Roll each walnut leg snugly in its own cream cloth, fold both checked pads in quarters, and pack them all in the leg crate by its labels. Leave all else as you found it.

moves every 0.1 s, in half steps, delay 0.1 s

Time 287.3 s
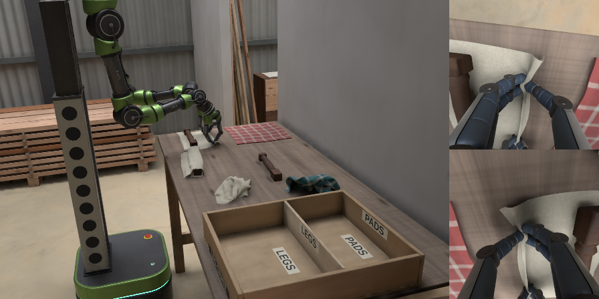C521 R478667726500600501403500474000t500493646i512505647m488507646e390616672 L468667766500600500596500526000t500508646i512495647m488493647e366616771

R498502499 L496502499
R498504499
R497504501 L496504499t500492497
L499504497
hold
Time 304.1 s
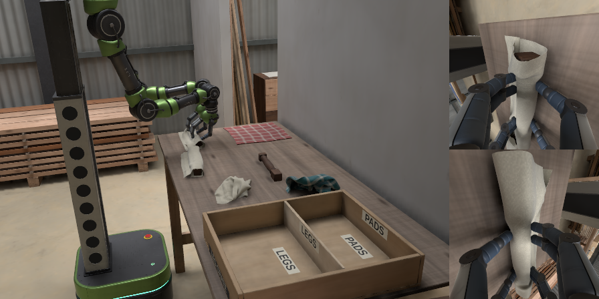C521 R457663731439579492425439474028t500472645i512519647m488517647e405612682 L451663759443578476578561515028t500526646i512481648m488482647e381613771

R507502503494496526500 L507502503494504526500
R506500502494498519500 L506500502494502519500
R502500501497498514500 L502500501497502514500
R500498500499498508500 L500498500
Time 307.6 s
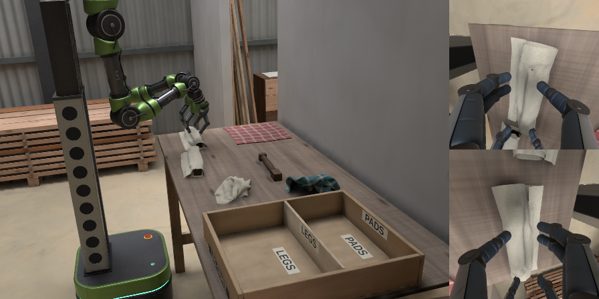C521 R456653725477597500406477473042t500470646i512529647m488529647e388616670 L447653759479597489594523524042t500530646i512471647m488471646e360616771

R465504480500502474500 L462504498512498477500
R467506480499500476500 L462506498513500479500
R471508482500500478500 L466508499511500483500
R474508483500500483500 L470510501510500485500
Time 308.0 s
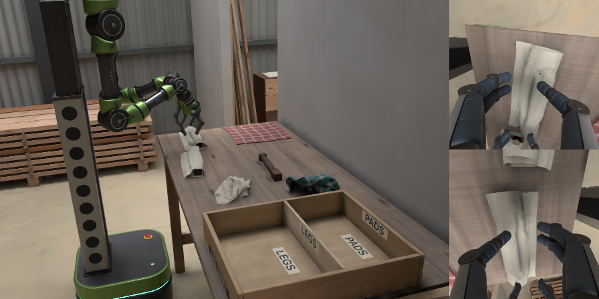C521 R451654721491600500404492474042t500470646i512529647m488529647e377617662 L441654758493600496596508526042t500530646i512471647m488471646e347617773

R479508487501500487500 L476508501507500488500
R484506491500500489500 L480506501506500491500
R489504496 L487502499502500494500
hold
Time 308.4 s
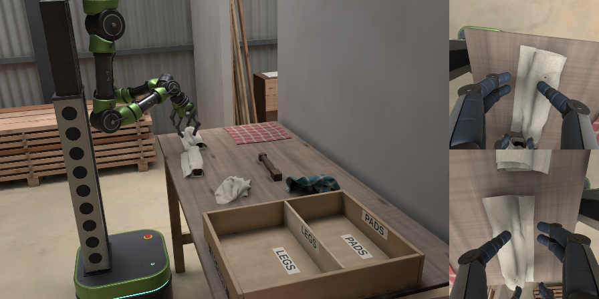C521 R448655719499600500403499474042t500470646i512529647m488529647e371616655 L437655759499600500597501526042t500530646i512471647m488471646e339616776

hold
hold
R498498499501500496500t500503500i500497500m500497500 L500500500501500496500t500497500i500503500m500503500
R498498499502500490500t500504499 L502500501502502490500t500496499
R498500499504502484500t500503500 L502500501504502484500t500498500
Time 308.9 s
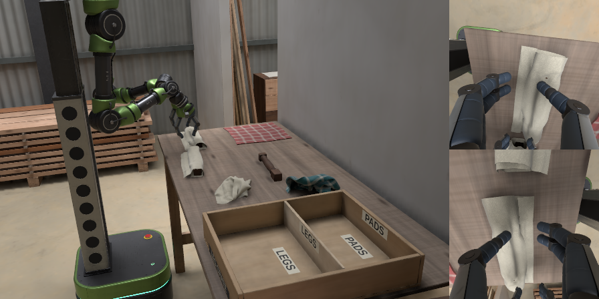C521 R448655719501600500403501474041t500470646i512529647m488528647e370615654 L437655759500600500597500526041t500529646i512471647m488472646e338615776

R497502497505502476500t500505499i500497499m500497499 L502502501505502476500t500495499i500503499m500503499
R497506497507504473500t500500501i500499500m500499500 L502504501507502473500t500501500i500501500m500501500
R497506497508504469500t500499500m500501500 L503506503508504469500t500501500
R497508497509504467500m500501500 L503508503509504467500m500499501
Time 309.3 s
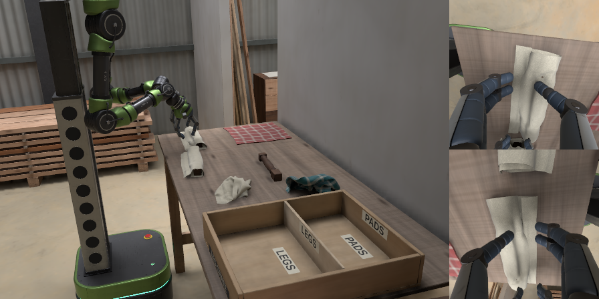C521 R448656719512599503404512475033t500475645i512526646m488525646e367614649 L438656759512599503596488525033t500525645i512475646m488475646e333614778

R496512499509504467500m500501500 L501512503509504467500
R496514499507504466500 L500514500507504466500
R496514499507504466500 L500514500507504466500
R496516499507502466500 L498516499507504466500
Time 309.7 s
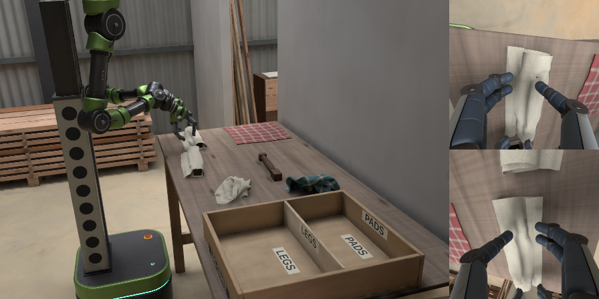C521 R448657719531595507407531479036t500473645i512526646m488526646e364612641 L439657759530595507592469522036t500527645i512474647m488474647e325612783

R496518499509502467500 L496518499507504466500
R496522500508500469500 L496522499507502466500
R496524500507500471500 L496524499507502471500
R496522500506500474500 L496522499505500476500
